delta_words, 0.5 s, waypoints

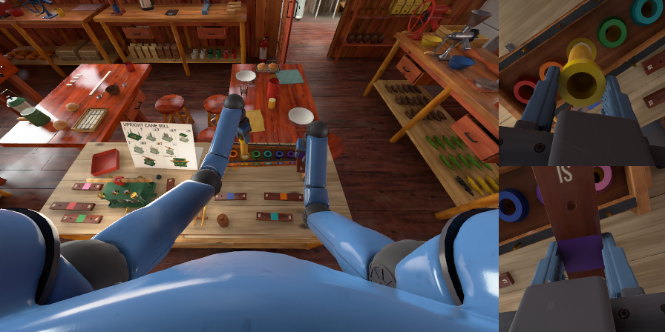R 264 680 499, 2 98 20, 99 0 -13, 41. L -31 628 568, 12 99 12, 71 0 -71, 47. Base. Head 0 57. Camera 1744, 0 84 54, 100 0 0

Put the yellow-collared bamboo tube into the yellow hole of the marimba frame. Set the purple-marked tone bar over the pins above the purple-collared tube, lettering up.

R left 3 up 3 away 4 tipnear 1 ccw 1 close 10 L right 2 down 79 near 2 cw 1 close 10 B500500500
